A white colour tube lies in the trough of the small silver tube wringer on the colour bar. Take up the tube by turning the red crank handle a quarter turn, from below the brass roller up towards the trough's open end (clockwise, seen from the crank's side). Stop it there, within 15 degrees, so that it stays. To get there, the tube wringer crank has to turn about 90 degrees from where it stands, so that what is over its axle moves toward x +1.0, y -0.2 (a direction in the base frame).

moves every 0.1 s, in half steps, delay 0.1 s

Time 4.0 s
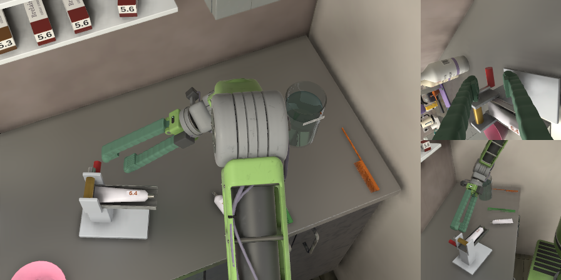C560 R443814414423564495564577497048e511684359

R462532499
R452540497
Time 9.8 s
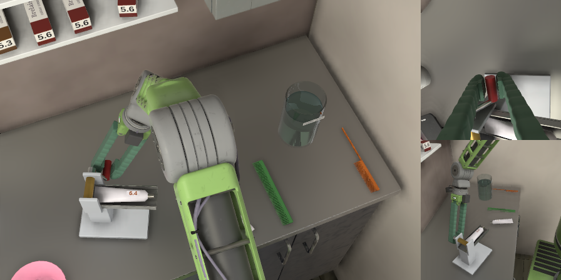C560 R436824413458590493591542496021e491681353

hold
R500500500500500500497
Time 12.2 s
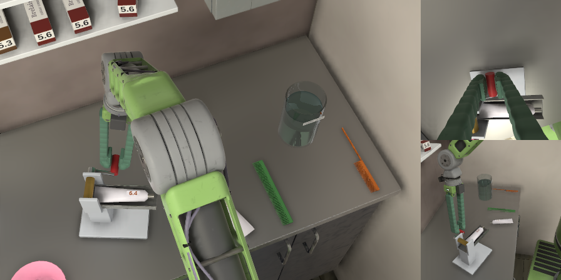C560 R444811412483598492598517495016e487673346

R498498500500500500500
hold
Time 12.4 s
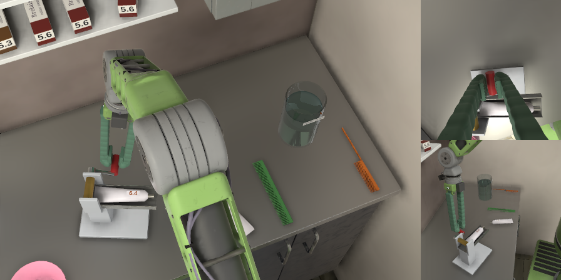C560 R444810413482598492598517495016e487673346

R500500500
R500500500500500500514
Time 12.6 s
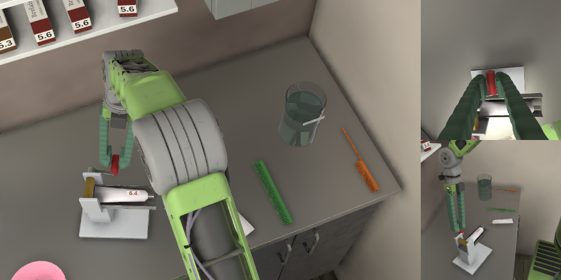C560 R443810412483598492598517495024e487673346

hold
hold
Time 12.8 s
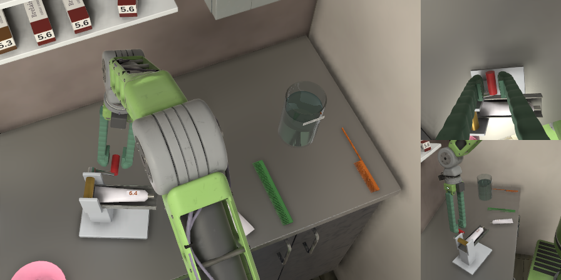C560 R443810412483598492598517495034e487673346

R500504500501500506500
R500512502499500514500
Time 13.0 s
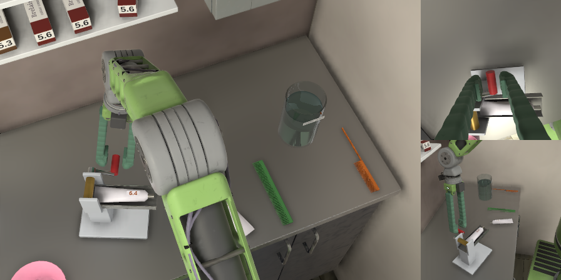C560 R443811412481598492598519495034e487673346

R500520502500500522500
R498524502501500529500
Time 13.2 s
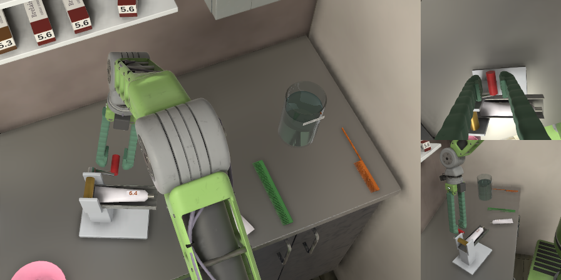C560 R443813412473596492596526495034e490673347

R496520501501500527500
R496514501501500518500
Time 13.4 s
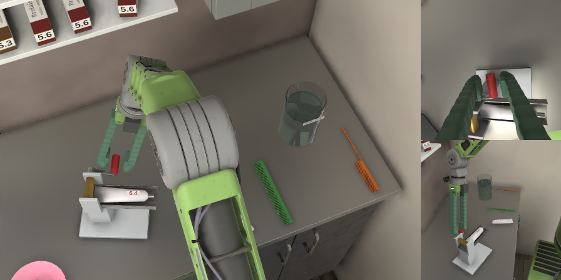C560 R443815413463593493593536496034e493674349

R498508502500500510500
hold
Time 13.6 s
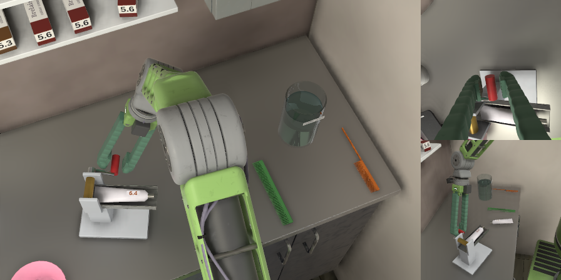C560 R442816413460591493592540496034e495675350

R500500500
R500500500500500500480
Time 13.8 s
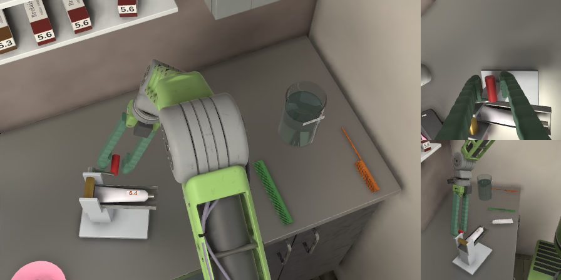C560 R442816413459591493591541496034e495675350

hold
hold
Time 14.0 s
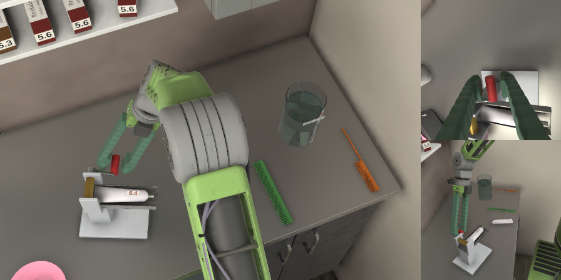C560 R442816413459591493591541496032e495675350

hold
hold
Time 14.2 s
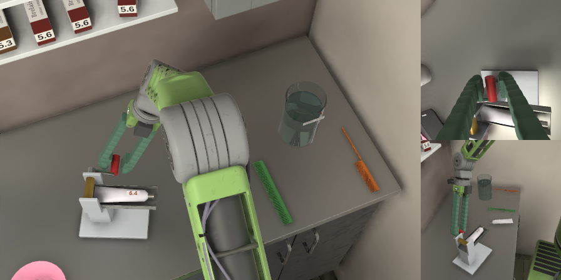C560 R442816413459591493591541496018e495675350

hold
R500500500500500500494
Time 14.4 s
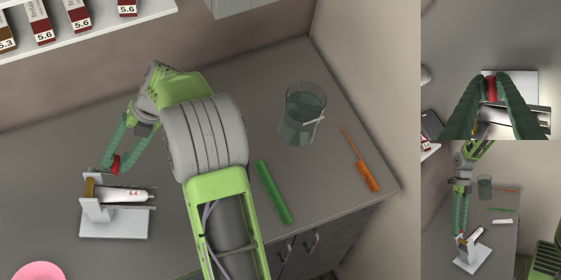C560 R442816413459591493591541496017e495675350

hold
hold
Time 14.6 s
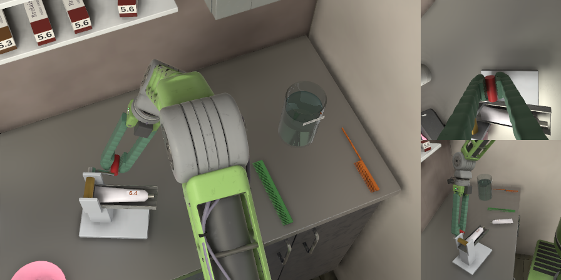C560 R442816413459591493591541496017e495675350

hold
R500498500501500494500
R502494500500500488500
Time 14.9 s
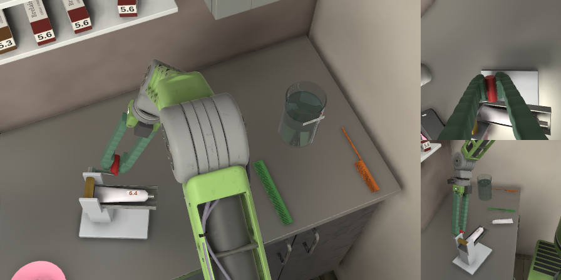C560 R442816413460592493592539496017e494675350

R502492498500500480500
R502490498499500473500
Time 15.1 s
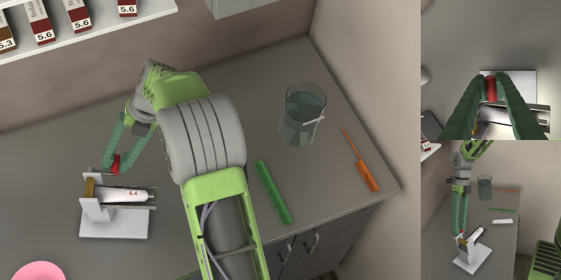C560 R443815413468594493595532496017e492674349

R502488498499500471500
R502490500499500473500
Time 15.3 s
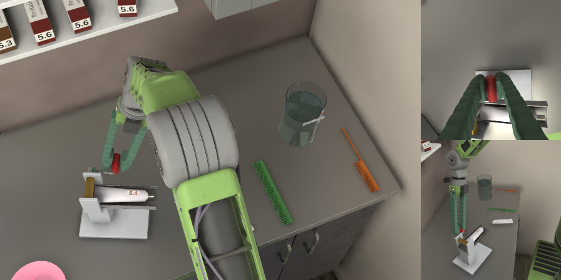C560 R443814413476597492597524496017e488674347

R500492500499502482500
R500496500500502490500
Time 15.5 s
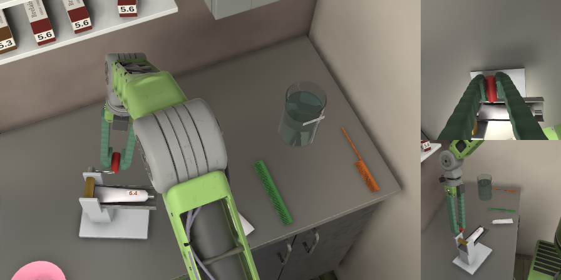C560 R444813413486599492599514496017e485675347

R500498500501500496500
R500500500500500498500
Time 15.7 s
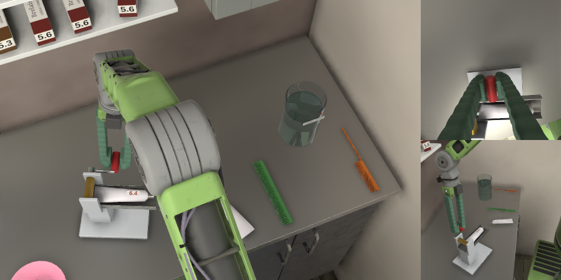C560 R444812413489599492599511495017e484675347

hold
hold
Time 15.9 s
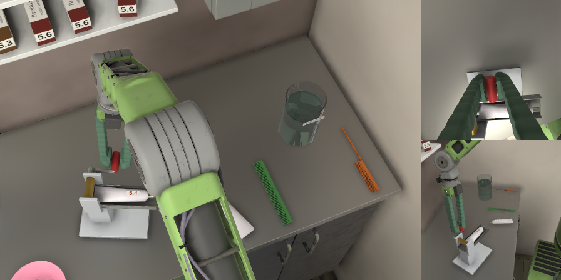C560 R444812413489599492599511496017e484675347

R498500500500500500513
hold
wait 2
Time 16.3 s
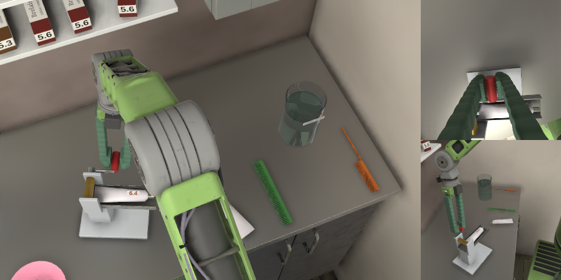C560 R443812413489599492599511496019e484675347

hold
hold
